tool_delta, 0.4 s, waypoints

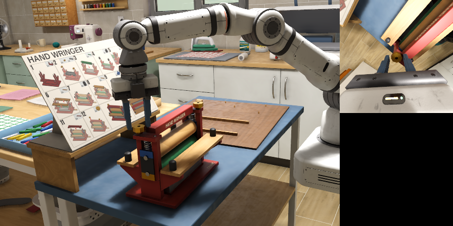R -101 307 899, 0 100 -1, 96 0 29, 38. Base. Camera 528, -2 30 95, 100 6 0

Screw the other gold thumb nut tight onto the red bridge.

R500500500499500396500 B500500500
